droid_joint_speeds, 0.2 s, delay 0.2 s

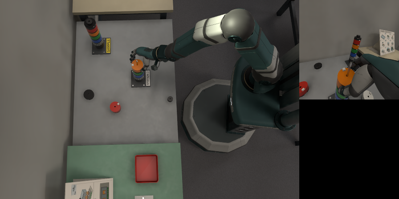R joints 8 30 127 -22 43, 593 -42 219, 31 37 -88, 76 -65 0, 50, tips 15 12 124, 22 77 125, 4 77 125. Torso joints 709. Base. Camera 482 402 1478, 3 -22 -98, -99 -11 0

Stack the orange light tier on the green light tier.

[0.00, 0.00, 0.00, 0.00, 0.00, 0.38, -0.001, -0.024, 0.001, 0.000, 0.025, 0.001, 0.000, 0.024, 0.001, 0.000, 0.000, 0.000, 0.00]
